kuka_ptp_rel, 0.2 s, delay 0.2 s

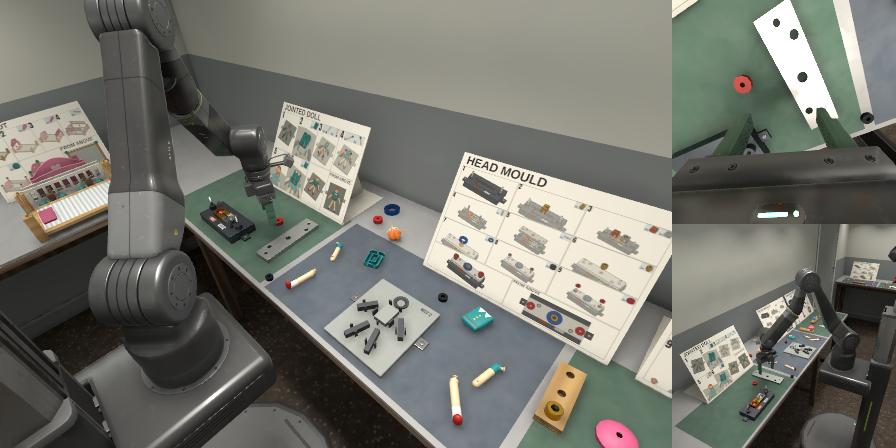R joints -43 44 96 0 40 64, 438 265 98, 0 0 -100, -36 -93 0, 78. Torso joints 484. Base. Camera 35 -532 687, 50 62 -60, 72 -69 -11

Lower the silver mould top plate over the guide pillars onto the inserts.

PTP_REL {A1 1.62, A2 1.13, A3 0.35, A4 0.13, A5 -1.54, A6 -8.37}
